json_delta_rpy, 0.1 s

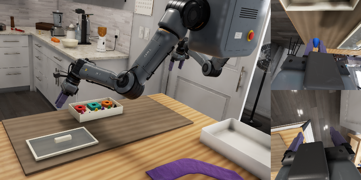R 567 -378 184, 20 -5 -98, 0 -100 5, 94. L 460 559 101, 11 46 -88, -97 23 -1, 22. Base. Camera -602 975 608, 72 -61 -34, -61 -78 11

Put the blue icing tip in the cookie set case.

{"left": {"position": {"x": -6.9, "y": -21.3, "z": -0.1}, "rotation": {"roll": -0.2, "pitch": 0.2, "yaw": 1.8}, "grip": 0.17}}
